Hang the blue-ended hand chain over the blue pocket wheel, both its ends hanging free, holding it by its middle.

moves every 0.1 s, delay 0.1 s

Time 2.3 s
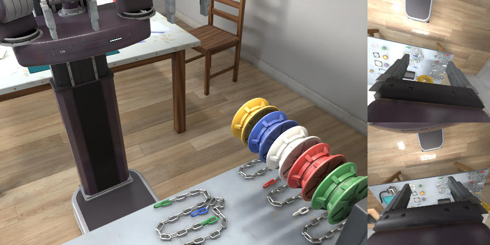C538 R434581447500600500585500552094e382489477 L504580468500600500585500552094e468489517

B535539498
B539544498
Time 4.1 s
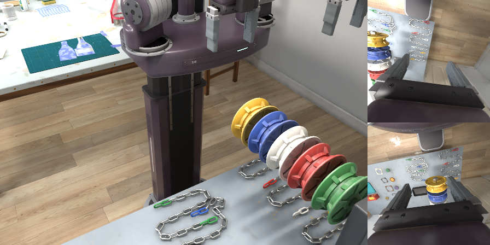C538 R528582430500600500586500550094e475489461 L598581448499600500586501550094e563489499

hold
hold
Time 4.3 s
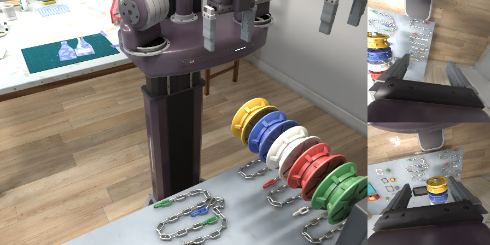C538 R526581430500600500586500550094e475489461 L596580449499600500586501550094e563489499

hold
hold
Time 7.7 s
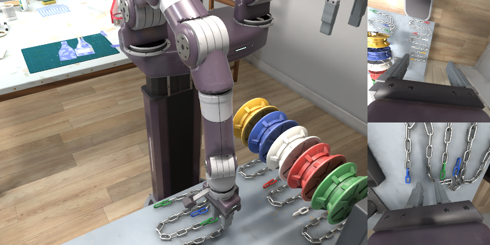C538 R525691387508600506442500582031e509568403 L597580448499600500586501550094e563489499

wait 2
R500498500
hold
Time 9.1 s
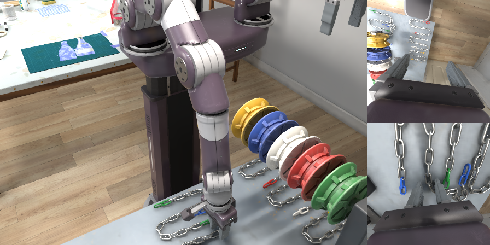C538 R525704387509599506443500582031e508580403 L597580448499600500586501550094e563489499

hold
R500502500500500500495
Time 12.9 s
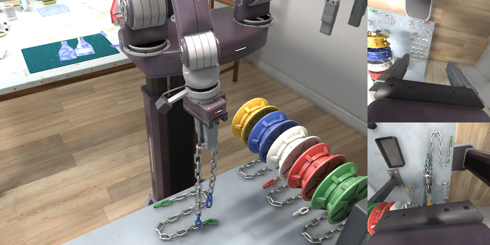C538 R514624391511599501445505583017e491510426 L597580448499600500586501550094e563489499

R506457495493501496500
R507453494492501495500
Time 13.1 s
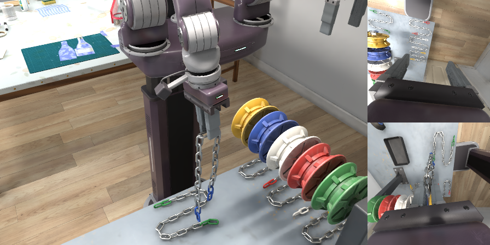C538 R515615390514599496446511583017e488506432 L597581448499600500586501550094e563489499

R507450493492501495500e487478528 Le500500500
R508448493491501494500e488477527 Le500500500
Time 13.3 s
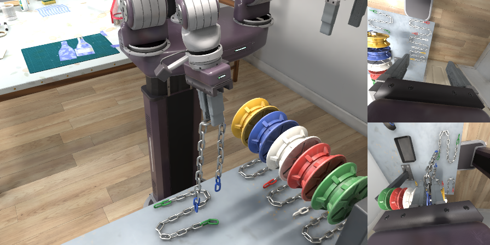C538 R517605388517598490447518583017e485502439 L597581448499600500586501550094e563490499

R509446492490501494500e488478527 Le500500500
R509446492490502494500e488483528
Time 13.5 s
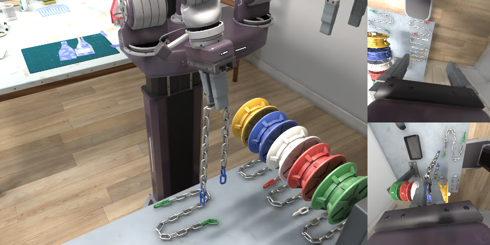C538 R519593387522596482449527582017e482496445 L597581448499600500586501550094e563489499

R509447492491502494500e488486525 Le500499500
R508447492490501494500
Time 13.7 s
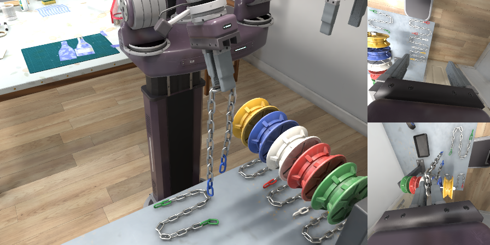C538 R521582385525593475451535580017e479492451 L597580448499600500586501550094e563489498

R507452493491501494500
R507456494492501494500
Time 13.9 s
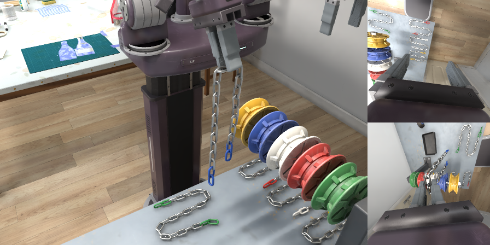C538 R523571383529590468453542578017e477490456 L597581448499600500586501550094e563489498

R506463494493501495500
R505468495494501496500
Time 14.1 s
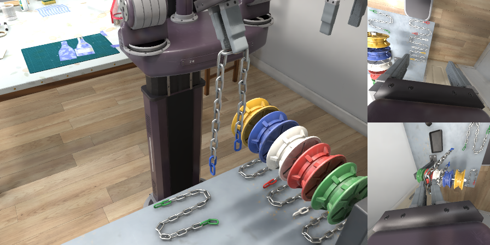C538 R524562382533587463456548576017e475490460 L597580448499600500586501550094e563489498

R504474496495501497500
R503480498496500498500
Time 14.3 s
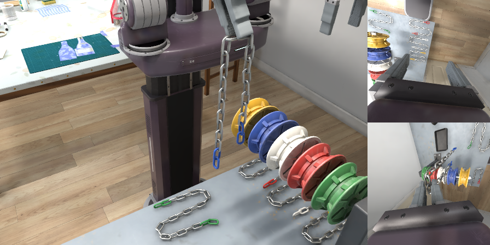C538 R525556380535585459458553574017e473489463 L597580448499600500586501550094e563489498

R502485499497500498500
R501490500
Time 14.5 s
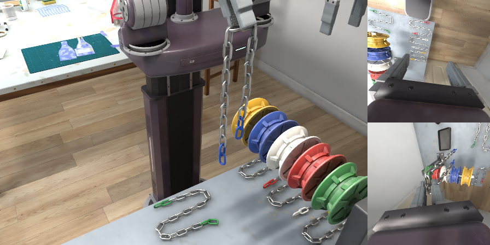C538 R526552380536583457459555573017e473489464 L597580448499600500586501550094e563489498

R500495500
R499498500499500500500
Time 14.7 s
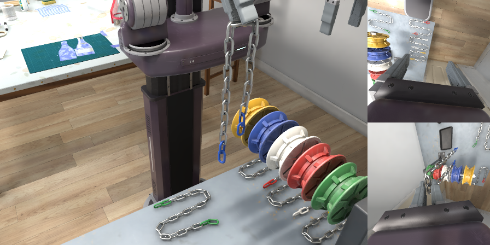C538 R526550380536583457459556572017e472489465 L597580448499600500586501550094e563489498

hold
hold
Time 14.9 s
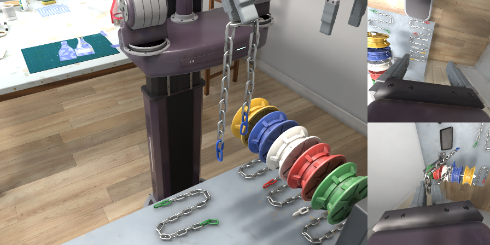C538 R526550379536582456459556572017e472489465 L597580448499600500586501550094e563489498

hold
hold
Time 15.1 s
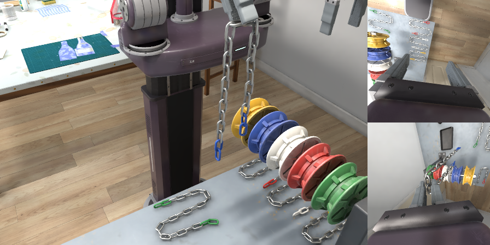C538 R526550379536582456459556572017e472489465 L597580448499600500586501550094e563489498

R499499502
hold
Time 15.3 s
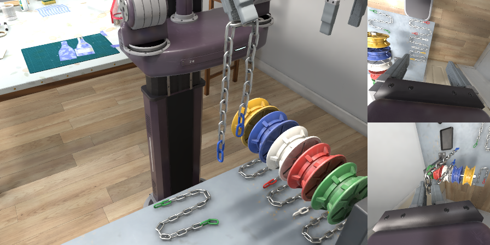C538 R526550379536582456459556572017e472489465 L597580448499600500586501550094e563489498

hold
hold
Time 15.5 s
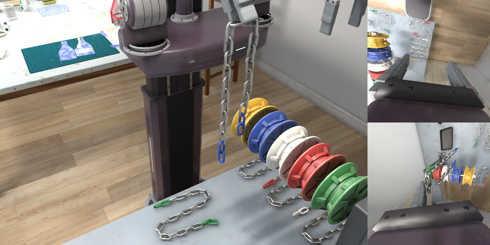C538 R526551380536582456459556572017e472489465 L597580448499600500586501550094e563489498

hold
hold
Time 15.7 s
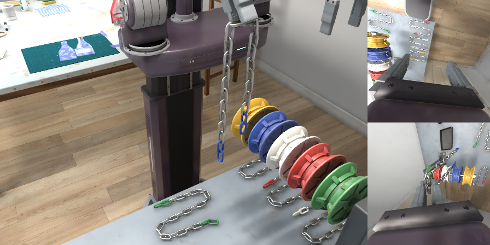C538 R526551380536582456459556572017e472489465 L597580448499600500586501550094e563489498

hold
hold
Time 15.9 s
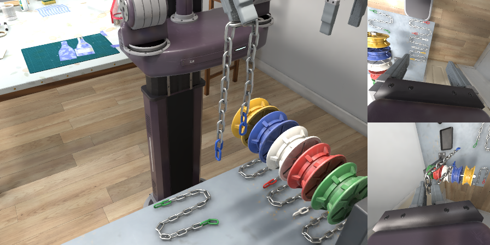C538 R526551380536582456459556572017e472489465 L597580448499600500586501550094e563489498

hold
hold
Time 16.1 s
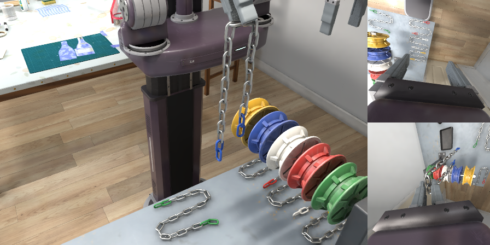C538 R526551380536582456459556572017e472489465 L597580448499600500586501550094e563489498

hold
hold
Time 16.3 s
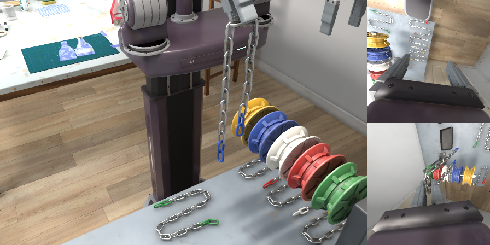C538 R526551380536582456459556572017e472489465 L597580448499600500586501550094e563489498

hold
hold
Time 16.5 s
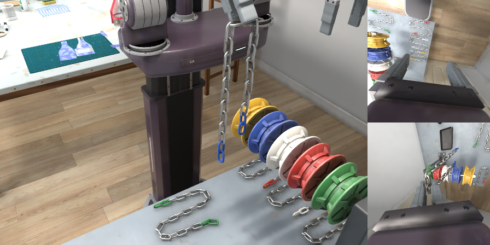C538 R526551380536582456459556572017e472489465 L597580448499600500586501550094e563489498

hold
hold
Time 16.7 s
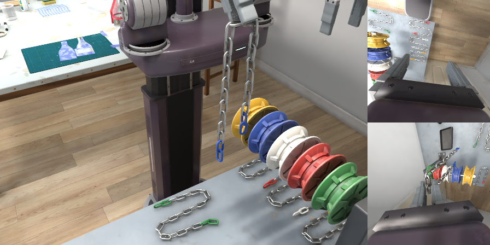C538 R526551380536582456459556572017e472489465 L597580448499600500586501550094e563489498

hold
hold
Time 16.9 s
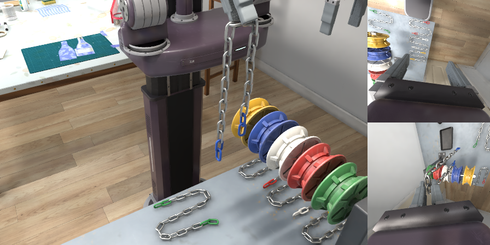C538 R526551380536582456459556572017e472489465 L597580448499600500586501550094e563489498

hold
hold
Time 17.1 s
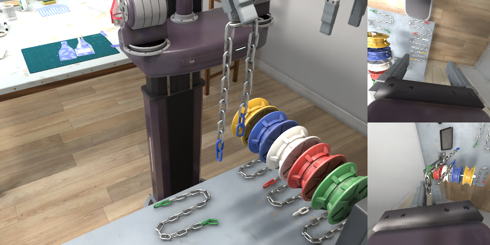C538 R526551380536582456459556572017e472489465 L597580448499600500586501550094e563489498

hold
hold
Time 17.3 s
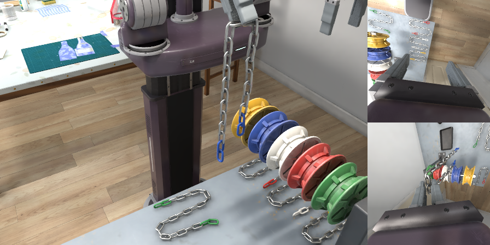C538 R526551380536582456459556572017e472489465 L597580448499600500586501550094e563489498

hold
hold
